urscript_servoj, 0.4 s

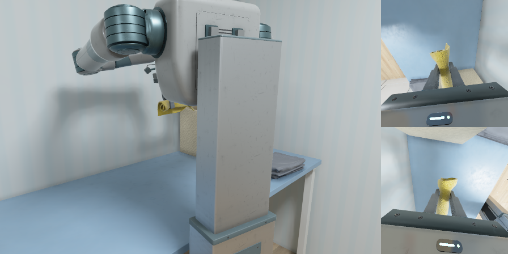R joints 81 52 -82 109 93 -86 -47, 566 -259 378, -4 17 -98, -98 -22 0, 32. L joints 80 7 -81 100 78 -87 14, 535 -127 378, 5 -20 -98, 97 22 0, 30. Torso joints 944. Base. Camera -656 486 563, 83 -51 -22, -52 -85 1
servoj([1.4167, 0.9152, -1.4246, 1.8954, 1.6148, -1.5060, -0.8232]) # right
rq_move(191) # right
servoj([1.3877, 0.1272, -1.4219, 1.7503, 1.3526, -1.5187, 0.2492]) # left
rq_move(195) # left
set_torso([0.944])
set_base([0.000, 0.000, 0.0000])

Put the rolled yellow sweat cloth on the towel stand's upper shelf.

servoj([1.4173, 0.9149, -1.4246, 1.8981, 1.6147, -1.5066, -0.8200]) # right
servoj([1.3879, 0.1288, -1.4216, 1.7542, 1.3528, -1.5192, 0.2511]) # left
set_base([0.003, -0.018, -0.0017])
